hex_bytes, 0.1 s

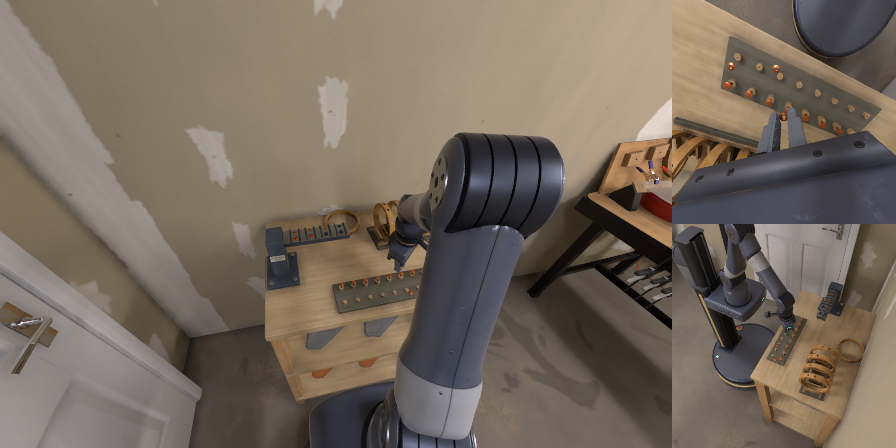R 191 600 464, 2 100 5, -61 5 -79, 13. Base. Head -10 43. Camera 711, 0 68 73, 100 0 0

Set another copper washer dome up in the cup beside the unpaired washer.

75882774D8307F471DFFF800800800800800
